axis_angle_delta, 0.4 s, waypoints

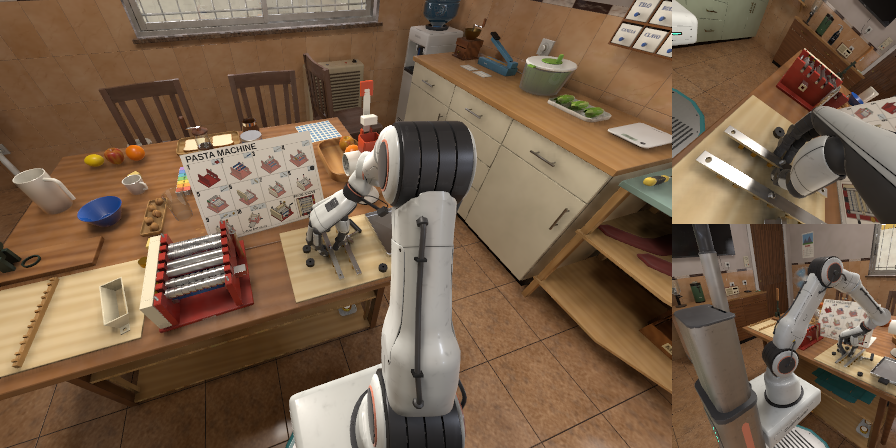R 560 -20 37, 0 0 -100, -1 100 0, 18, tips 21 46 177, 33 86 178, 9 86 178, -14 57 94, -30 55 85. Base. Head -18 46. Camera 19 131 725, 66 -21 -72, -30 -95 0

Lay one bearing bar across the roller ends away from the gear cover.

position: 0.0 0.0 0.0; gripper: 0.0; thumb: 0.0 0.7 -0.1; index: 0.0 -0.7 0.0; middle: 0.0 -0.5 0.0; ring: 0.1 0.0 0.0; little: 0.0 0.0 0.0
base: 0.0 0.0 0.0
head: 0.1 0.0
